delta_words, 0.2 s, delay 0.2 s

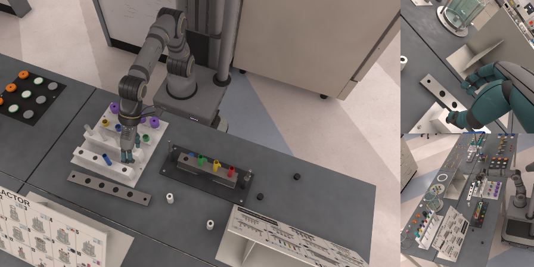R -193 805 395, 1 100 1, -30 2 -95, 38, tips 13 14 104, 20 65 105, 5 65 105. Base. Camera 990, 2 86 50, 100 -2 0

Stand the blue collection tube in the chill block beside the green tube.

R left 102 down 31 away 17 tipnear 1 cw 7 tipleft 1 open 1t500500500i500500500m500500499
